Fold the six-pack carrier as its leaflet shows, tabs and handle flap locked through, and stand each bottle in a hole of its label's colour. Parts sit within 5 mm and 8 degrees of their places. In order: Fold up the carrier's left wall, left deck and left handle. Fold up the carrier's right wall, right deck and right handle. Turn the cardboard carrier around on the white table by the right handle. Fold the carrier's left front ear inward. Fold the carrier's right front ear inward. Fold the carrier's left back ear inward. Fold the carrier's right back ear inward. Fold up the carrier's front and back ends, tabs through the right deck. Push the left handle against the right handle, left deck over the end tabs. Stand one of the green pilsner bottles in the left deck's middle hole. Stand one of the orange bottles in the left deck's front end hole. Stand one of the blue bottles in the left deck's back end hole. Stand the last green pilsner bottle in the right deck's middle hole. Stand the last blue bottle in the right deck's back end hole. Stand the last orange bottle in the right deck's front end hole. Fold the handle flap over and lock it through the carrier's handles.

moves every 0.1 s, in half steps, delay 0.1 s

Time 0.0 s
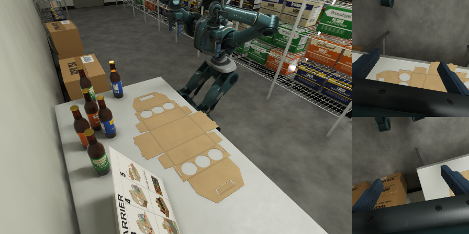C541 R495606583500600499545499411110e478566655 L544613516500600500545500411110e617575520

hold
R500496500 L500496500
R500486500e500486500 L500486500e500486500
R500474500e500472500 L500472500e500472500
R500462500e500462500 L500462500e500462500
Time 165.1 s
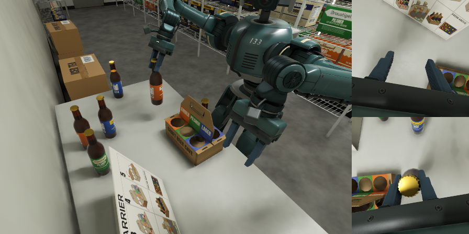C541 R474602449464588469434500575030e487552540 L534600329475595482441500581061e621564346

R606498483500494500500e507466460
R606498483e508466453
R603498482499496498500e511466445
R600496470494494496500e513470443
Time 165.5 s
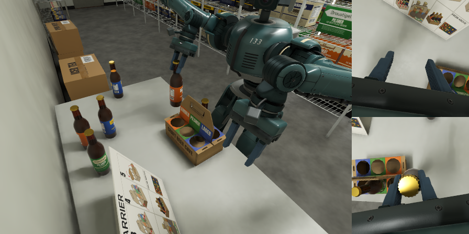C541 R497602444466588468432500573030e488545531 L534600329475595482441500581061e621564346

R587496459486494493500e510480446
R536506457485496489500e495506472
R487514460484496487500e482528499
R475510476
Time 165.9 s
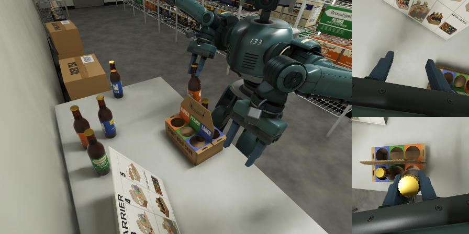C541 R514603436472587459429509570030e490541521 L534600329475595482441500581061e621564346

R487502495497500497500
R500496500
hold
hold
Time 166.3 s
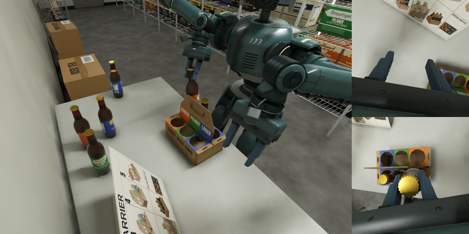C541 R511605433475586455429515569030e488544522 L534600329475595482441500581061e621563346

hold
R498496501
R497496499
hold
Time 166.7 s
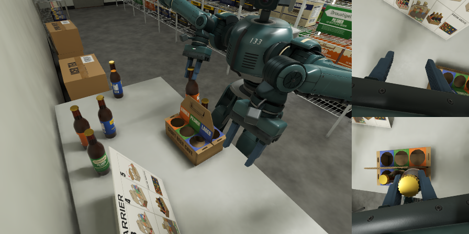C541 R511604433475586455429515569030e488544522 L534600329475595482441500581061e621563346

hold
hold
R503506501498500501500
R503514501
R501516502
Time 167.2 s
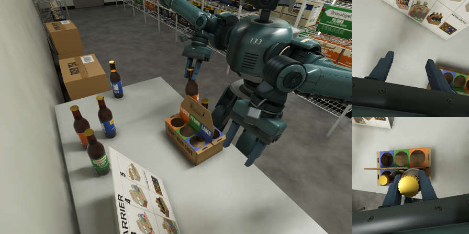C541 R511605433475586455429515569030e487545522 L534600329475595482441500581061e622563346

R499512503
R497510508
R496508510
R497510508
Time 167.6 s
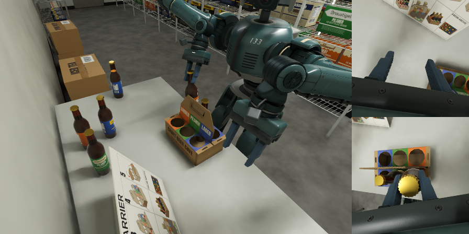C541 R510609434475586455429515569030e486546522 L534600329475595482441500581061e622563346

R499512503
hold
hold
R501498502
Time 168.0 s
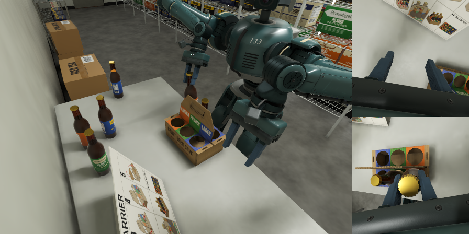C541 R510611435475585454429516569030e486548522 L534600329475595482441500581061e622563346

hold
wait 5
R507514491507500506500
R513530479513500510500
R516540476515500511500
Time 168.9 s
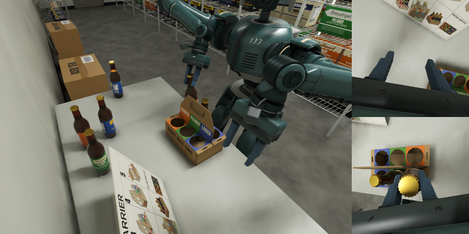C541 R511614433473586457429512569030e486548520 L534600329475595482441500581061e621563346

R514540477515500509500e514496425
R511548485509500507500e512506436
R509552490506500504500e504518453
R505544496e498522470
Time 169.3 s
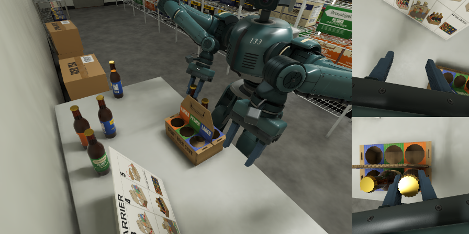C541 R513625428467588465428501570030e488548503 L534600329475595482441500581061e621563346

R501532497500500500516e496514486
R500518500e499508494
Re499504498
hold
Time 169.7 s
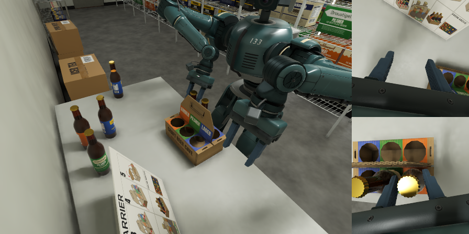C541 R514631428467588465428500570046e487552499 L534600329475595482441500581061e621564346

R501500502
hold
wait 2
R500456500
R496414502
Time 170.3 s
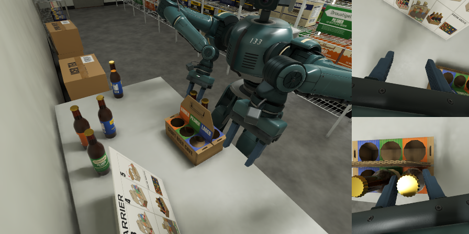C541 R514631428467588466428500570046e487552499 L534600329475595482441500581061e621563346

R481410512502502499500
R463432526502506499503
R440462543501510497500e493492577
R423490554503514497500e487510586
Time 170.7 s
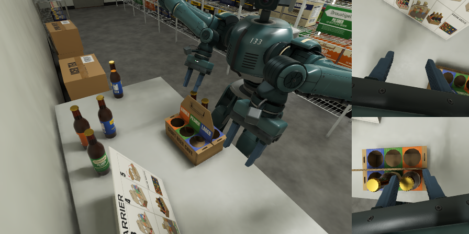C541 R509614431467588467430500571048e488545510 L534600329475595482441500581061e622564346

R415500560503514497500e489522587
R415500560503514497500e493524586
R417500559503516497500e497524580
R417502559503516497503e503524573
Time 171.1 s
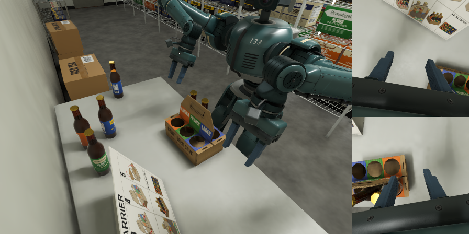C541 R492612444466590471438501578049e486548529 L534600329475595482441500581061e621564346

R416500558503514497500e505526568
R416498558501514497500e507526562
R415500560501514497500e509526557
R416502562503516497500e510524548
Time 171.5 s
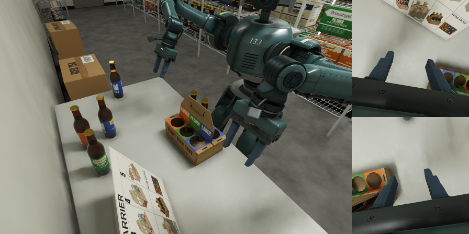C541 R473612457466591476447502585052e487554544 L534600329475595482441500581061e621563346

R417500559503516497500e509520537
R416500558503514497503e509516531
R417500559503514497500
R417498559502514499500
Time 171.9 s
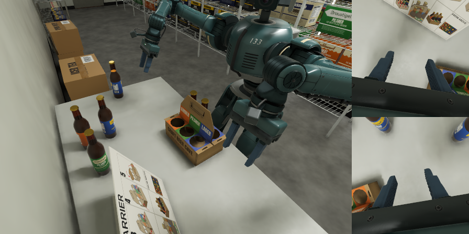C541 R454612470467593482457502590055e489559554 L534600329475595482441500581061e622564346

R417500559502514499500
R417500559503516497500
R416500558503516497500
R416500558503514497504e497500493
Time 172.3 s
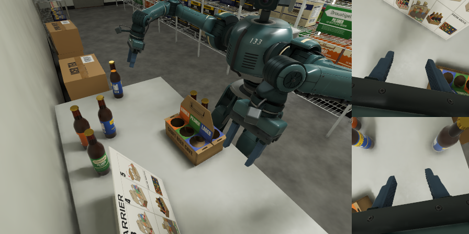C541 R436612484467594487467501594055e490562557 L534600329475595482441500581061e622564346

R417498559501514497500e495498489
R417496559502514499500
R417500559504514498500
R423502554504514498500
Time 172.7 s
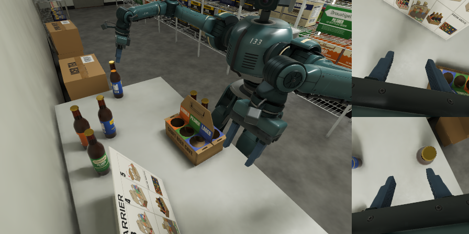C541 R417612497469595492477501597059e488563554 L534600329475595482441500581061e621564346

R451500534502510499500
hold
hold
hold
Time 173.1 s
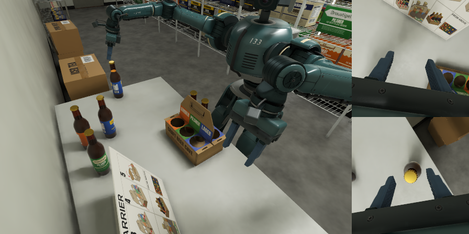C541 R406612505470595495484500599059e486564549 L534600329475595482441500581061e621564346

hold
hold
R499534498
R499566498500500500496
